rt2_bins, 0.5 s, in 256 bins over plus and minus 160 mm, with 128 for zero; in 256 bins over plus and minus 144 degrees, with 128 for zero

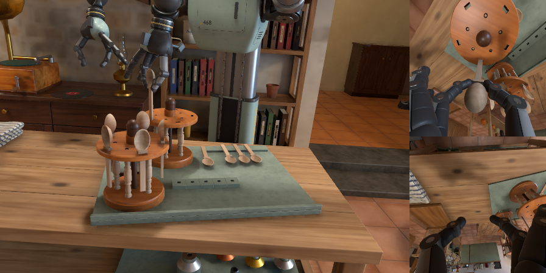R 521 -297 281, 38 20 -90, -41 91 3, 44, tips 0 -32 144, 23 103 129, 0 30 147, -23 103 129. L 612 -13 261, 17 -12 -98, 37 93 -5, 18, tips 0 18 145, 23 -89 139, 0 -17 147, -23 -89 139. Base. Camera 1376 484 451, -86 -36 -35, -41 91 6

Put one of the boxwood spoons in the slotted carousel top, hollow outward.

0 128 128 128 128 128 128 166 128 128 128 128 128 128 128 128 128 128 128 128 128 128 80 128 128 128 249 128 128 128 128 128 128 128 128 128 128 128 128 128 128 128
